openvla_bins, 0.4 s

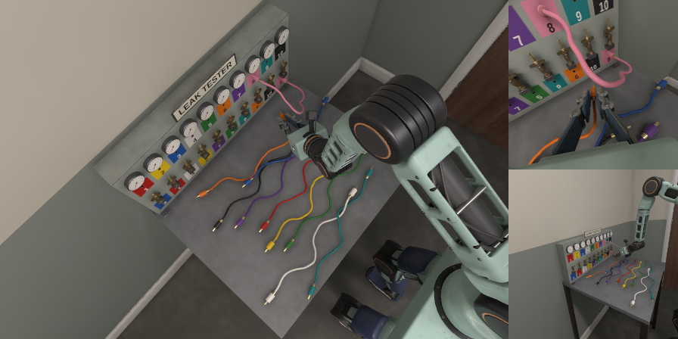R 99 -155 991, -34 -49 80, 88 -47 9, 14. Base. Camera 938, -10 -36 -93

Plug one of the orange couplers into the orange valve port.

108 113 132 123 101 63 0 128 128 128
